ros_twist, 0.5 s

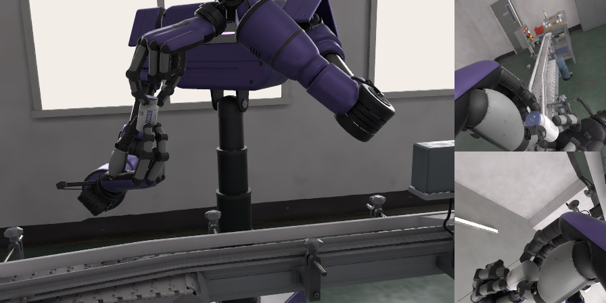R 660 158 1182, -16 30 94, 12 95 -29, 37, tips 22 51 217, 43 113 219, 10 116 220, -18 75 98, -39 74 89. L 647 184 1266, 14 -26 -96, -91 34 -23, 27, tips 31 -55 217, 42 -110 220, 10 -107 218, -17 -75 98, -39 -74 89. Camera 1556 1073 1391, -79 -57 -22, -57 82 -3

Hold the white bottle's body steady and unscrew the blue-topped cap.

right_twist: {linear: {x: 0.000, y: 0.000, z: 0.000}, angular: {x: 0.00, y: 0.00, z: 0.00}}
right_gripper: {position: 0.022}
right_thumb: {thumb_x: 0.000, thumb_y: 0.000, thumb_z: 0.000}
right_index: {index_x: 0.000, index_y: 0.000, index_z: 0.000}
right_middle: {middle_x: 0.000, middle_y: 0.000, middle_z: 0.000}
right_ring: {ring_x: 0.000, ring_y: 0.000, ring_z: 0.000}
right_little: {little_x: 0.000, little_y: 0.000, little_z: 0.000}
left_twist: {linear: {x: -0.001, y: -0.001, z: 0.000}, angular: {x: -0.16, y: 0.29, z: 1.04}}
left_gripper: {position: 0.014}
left_thumb: {thumb_x: -0.009, thumb_y: 0.046, thumb_z: 0.022}
left_index: {index_x: 0.006, index_y: -0.027, index_z: 0.011}
left_middle: {middle_x: 0.001, middle_y: -0.019, middle_z: 0.011}
left_ring: {ring_x: 0.000, ring_y: 0.000, ring_z: 0.000}
left_little: {little_x: -0.002, little_y: 0.000, little_z: -0.002}
